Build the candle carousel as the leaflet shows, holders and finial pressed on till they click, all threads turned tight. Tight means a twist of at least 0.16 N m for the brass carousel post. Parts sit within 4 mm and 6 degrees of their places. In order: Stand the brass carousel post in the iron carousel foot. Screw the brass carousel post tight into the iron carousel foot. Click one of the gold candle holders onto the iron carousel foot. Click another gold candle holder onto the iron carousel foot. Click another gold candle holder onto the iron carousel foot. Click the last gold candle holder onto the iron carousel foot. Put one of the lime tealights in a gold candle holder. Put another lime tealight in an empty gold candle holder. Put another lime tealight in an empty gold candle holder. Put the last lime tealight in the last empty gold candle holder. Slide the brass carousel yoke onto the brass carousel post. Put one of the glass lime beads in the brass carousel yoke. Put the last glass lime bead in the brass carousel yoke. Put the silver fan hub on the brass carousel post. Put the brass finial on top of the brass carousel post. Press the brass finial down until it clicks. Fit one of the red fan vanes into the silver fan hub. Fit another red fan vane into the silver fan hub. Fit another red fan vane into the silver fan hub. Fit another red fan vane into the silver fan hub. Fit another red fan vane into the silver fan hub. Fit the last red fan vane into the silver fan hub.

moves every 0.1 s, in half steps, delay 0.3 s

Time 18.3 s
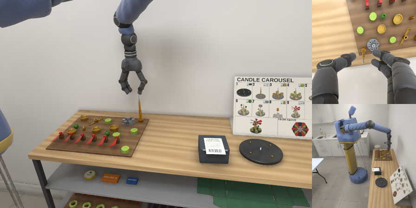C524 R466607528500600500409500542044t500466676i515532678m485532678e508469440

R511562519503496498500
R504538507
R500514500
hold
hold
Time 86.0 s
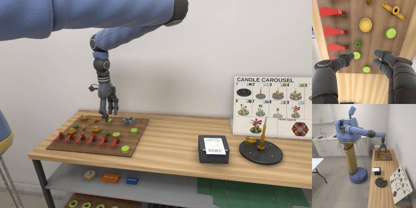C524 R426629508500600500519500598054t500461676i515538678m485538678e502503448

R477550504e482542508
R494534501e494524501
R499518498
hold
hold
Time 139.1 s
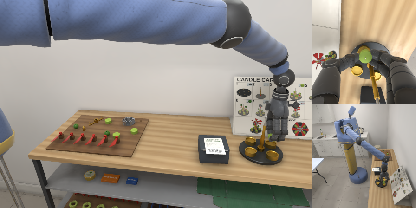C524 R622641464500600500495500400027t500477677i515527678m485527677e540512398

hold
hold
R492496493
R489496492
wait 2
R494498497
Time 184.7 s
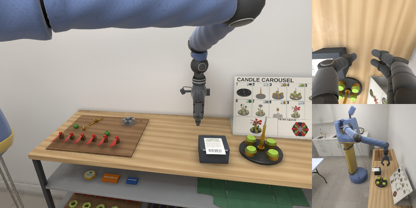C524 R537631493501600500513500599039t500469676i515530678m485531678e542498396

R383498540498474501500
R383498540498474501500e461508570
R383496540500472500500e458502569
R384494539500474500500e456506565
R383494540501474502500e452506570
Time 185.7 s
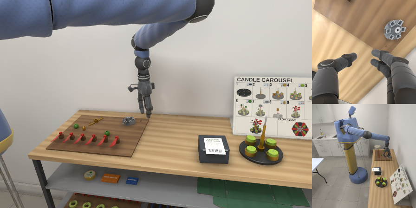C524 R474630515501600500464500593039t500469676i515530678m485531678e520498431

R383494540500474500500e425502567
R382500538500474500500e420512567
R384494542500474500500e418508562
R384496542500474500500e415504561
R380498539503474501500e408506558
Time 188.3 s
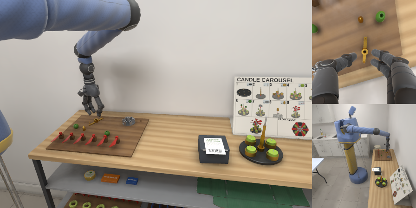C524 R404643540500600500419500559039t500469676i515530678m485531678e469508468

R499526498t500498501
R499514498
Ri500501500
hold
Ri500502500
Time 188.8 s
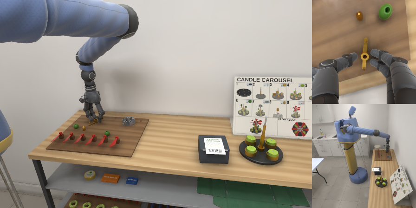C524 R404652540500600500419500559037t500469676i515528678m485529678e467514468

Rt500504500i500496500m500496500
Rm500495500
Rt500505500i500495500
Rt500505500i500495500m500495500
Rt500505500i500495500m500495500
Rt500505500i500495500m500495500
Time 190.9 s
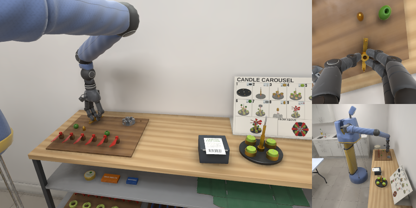C524 R405645540500600500419500559010t500482676i515515678m485514678e470509467

R606472457498496501500e587472452
R608474456498496501500e583472452
R606472455497496499500
R603472454499496498500
R603474454499496498500e574472443
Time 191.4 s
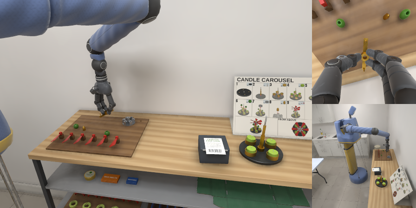C524 R429634530500600501417499557010t500482676i515515678m485514678e492498456

R603472454498496501500e569472439
R606472455498496501500e569476434
R607472454499496498500e563474436
R606472455499496498500e556474437
R605474453497494499500e556476432
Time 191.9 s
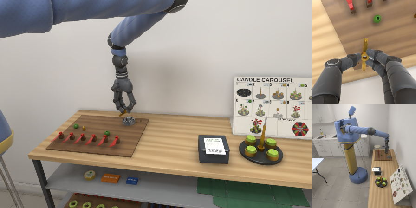C524 R458627518499600501415499553010t500482676i515515678m485514678e514490438

R603474454e552482432
R601472455500496500500e547482433
R604472456500496500500e545484432
R603474454499496498500e539486435
R604472456499496498500e537484434
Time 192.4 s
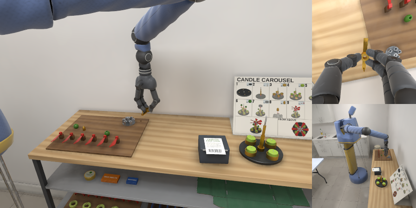C524 R488621506500600500413499549010t500482676i515515678m485514678e529483418

R604472456499496498500e533486436
R603472454499496498500e530486438
R603472454500496500500e526486440
R603472454500496500500e524490441
R604472456499496498500e519490448
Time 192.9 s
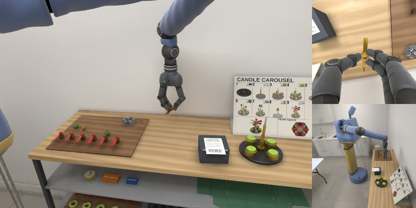C524 R518614494500600500411500546010t500482676i515515678m485514678e540478398

R605472453499496498500e517492452
R601472455499496498500e514494456
R604472456499496498500e517512452
R601472455499496498500e516520455
R605472453499496498500
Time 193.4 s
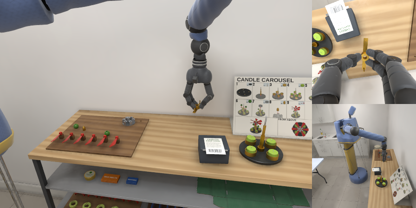C524 R548607482500600500409499542010t500482676i515515678m485514678e546474382

R603472454499496498500
R603472454499496498500
R601470455e502494487
R603470454499496498500e500492496
R603472454499496498500e499500503
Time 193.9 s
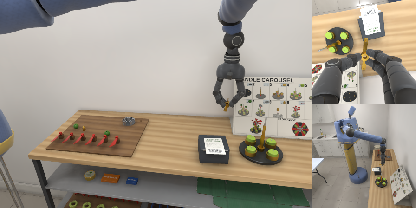C524 R577601469499600500408499538010t500482676i515515678m485514678e549475370

R599482456499496498500e498508513
R591492461
R555516476501498497500e501534518
R523536487e503546517
R503538494e502546520
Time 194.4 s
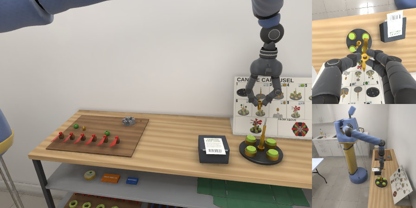C524 R606596458499600500406499535010t500482676i515515678m485514678e550474369

R497526499e499530519
R495512498
R495500498
hold
hold
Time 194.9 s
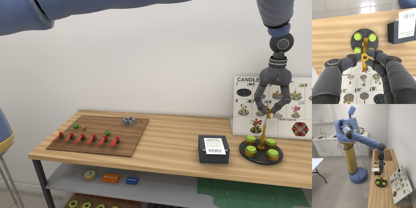C524 R609605456500600500406500534010t500482676i515515678m485514678e550481369

hold
hold
R496494500
hold
R495494498
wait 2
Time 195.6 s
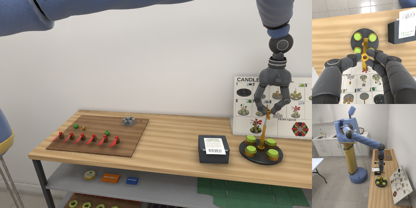C524 R609605457500600500406500534010t500482676i515515678m485514678e550481369

hold
R496508500
R496522500
R496536500
R495542498
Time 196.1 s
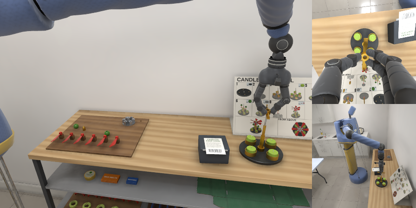C524 R609606457500600500406500534010t500482676i515515678m485514678e550482370

R496542497
R496536497
R496528497e497540515
R496522497e499540514
R496524497e496534518
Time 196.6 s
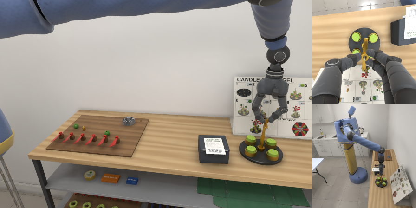C524 R609617457500600500406500535010t500482676i515515678m485514678e550488372

R496530500
R496538500
R497536499
R496528497
R495516498
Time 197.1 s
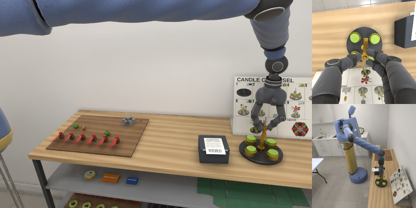C524 R609626457500600500406500535010t500482676i515515678m485514678e550495374

R495506498
hold
hold
Rt500510496i500491497m500491497
Rt500503499i500497499m500497499
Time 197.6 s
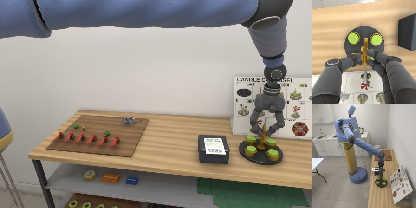C524 R609632457500600500406500535010t500482676i515515678m485514678e550498375

Rt500499500i500501500m500501500
Rt500498500i500502500m500502500
Rt500497500i500504500m500504500
Rt500497500i500505500m500504500
Rt500488500i500514500m500514500
Rt500490500
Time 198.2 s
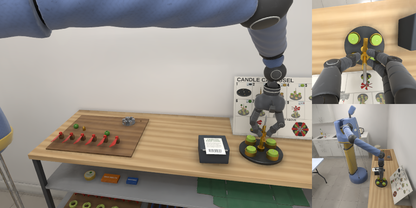C524 R609632457500600500406500534015t500479677i515517678m485517678e550498375

hold
hold
R496494497
R496480497
R497462499
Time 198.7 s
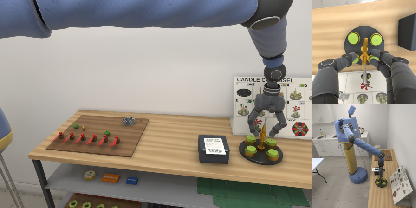C524 R609632457500600500406500534039t500468677i515530678m485530678e550498375

R497434499
R496408497
R492386498
R482382501e500448496
R455398509498504501500e499454494
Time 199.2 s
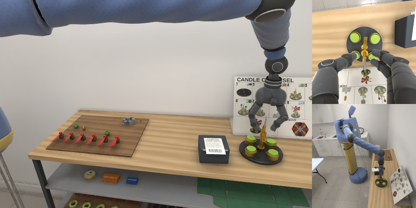C524 R609619457500600501406500534040t500468677i515531678m485530678e551491370

R423424518498506501500e499466494
R397466525498508501500
R386496529498508501500
R379518528499510503500
R381520529499510503500e498514517
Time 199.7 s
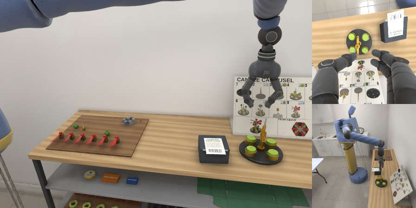C524 R594596460501600501408501538040t500468677i515531678m485530678e552480363

R380522527499508503500e496510523
R379520528499508503500
R377522529499510503500
R380522530501510502500
R379522528501508502500e494518538
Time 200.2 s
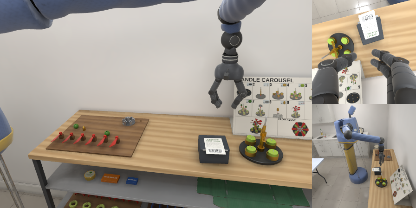C524 R562602468501600500411501546040t500468677i515531678m485530678e551482365

R383520528501508502500e490510544
R381522529501510502500
R382522527499510503500
R381518529501508502500
R380522527501508502500e481518561
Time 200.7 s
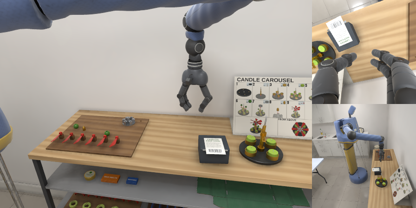C524 R530609476501600500416501554040t500468677i515531678m485530678e549486376

R382520527501508502500e480516566
R383520528500510500500e475520571
R381522529500510500500e470530574
R383520528501508502500e468528570
R383518528501508502500e463526573
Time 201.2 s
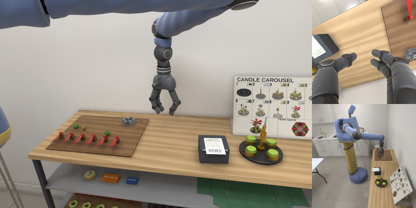C524 R498615484501600500421501561040t500468677i515531678m485530678e543490395

R382520527501508502500e458526576
R380522527500508500500e453530576
R381520529500510500500e449530576
R383522528501510502500e447528573
R383520528501508502500
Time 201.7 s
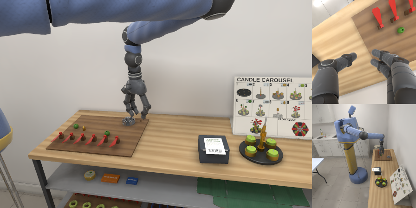C524 R466622492500600500426500568040t500468677i515531678m485530678e531497416

R380522527500508500500e429510583
R388526525500508500500e427498579
R415542520502506499500e441518558
R449558510502504499500e461542533
R477552504501502502500e482540512
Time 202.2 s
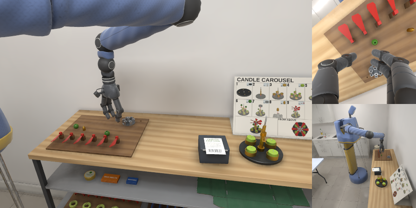C524 R434629500500600499432501574040t500468677i515531678m485530678e512501439

R495538498
R500516500
hold
hold
hold
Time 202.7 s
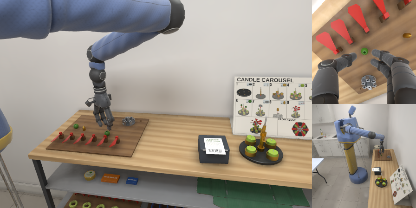C524 R428641501500600500434500575040t500468677i515531678m485530678e506508444

R496512497
R499526498
R499536498
R497538499
R497534499
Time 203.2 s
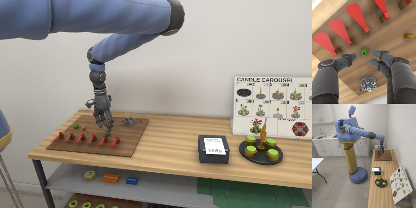C524 R427644501500600500434500575040t500468677i515531678m485530678e506511444

R497524499
R497512499
hold
hold
Rt500505500i500496500m500496500
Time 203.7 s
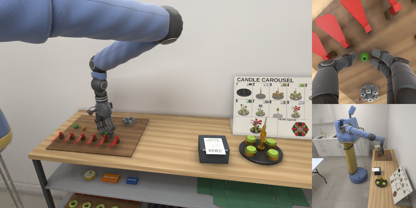C524 R428652501500600500434500575040t500468677i515531678m485530678e505516444

hold
Ri500496500m500496500
Rt500505500i500496500m500496500
Rt500505500i500496500m500496500
Rt500505500i500496500m500496500
Rt500505500i500496500m500496500
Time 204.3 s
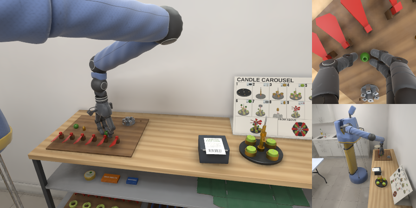C524 R428652501500600500434500575033t500471677i515527678m485526678e504516444

Rt500505500i500496501m500496501
Rt500506500i500496501m500496501
Rt500506500i500495500m500495500
Rt500501500i500494500m500499500
Rt500503499i500498499m500497499
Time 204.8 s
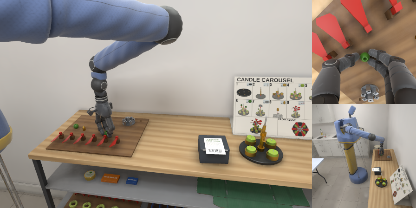C524 R428652501500600499434501575021t500477677i515521678m485521678e504516444

Rt500508497i500495498m500494498
Rt500513495i500493497m500491497
R497492499t500514495i500491497m500490497
R497478499m500490496e503482501
R505456497500504500500t500512496
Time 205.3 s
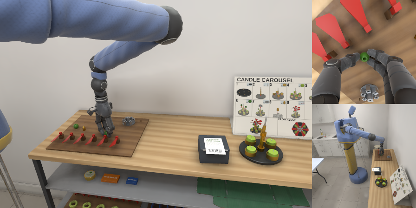C524 R428652501500600500434500575017t500479677i515518678m485519678e504516444

R519432494500508500500
R550434486500518500500
R586454482500530500500
R609474478500536500500e567486431
R615480477500538500500e565484427
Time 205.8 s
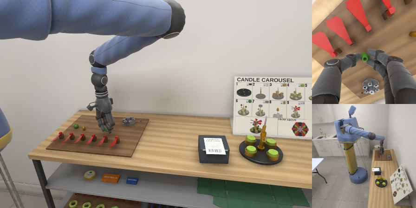C524 R431641501500600500437500578016t500480677i515518678m485519678e511508439

R613480476500540500500e559486429
R611480477500540500500e557488425
R612478479500540500500e552490425
R613480476499538498500e548492425
R614480475499538498500e543492428
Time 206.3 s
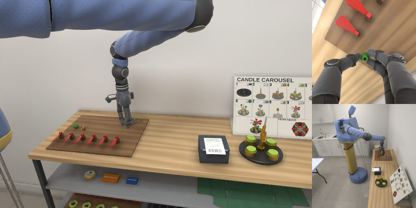C524 R461635495500600500468500595016t500480677i515518678m485518678e529504419

R614480475500540500500e540492428
R614480478500540500500e533494436
R614480478499538498500e530494435
R611478477499538498500e525494445
R611478477499538498500e521494447
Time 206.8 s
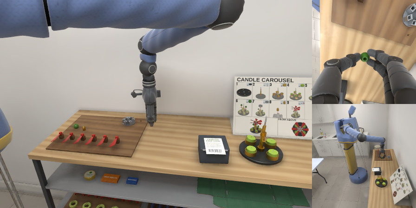C524 R494630489500600500506500600016t500480677i515518678m485518678e541501399

R611478477502540499500e520494445
R613482476502540499500e518498449
R613480476499538498500e512498464
R613480476499538498500e510498469
R614478478501540497500e509496470
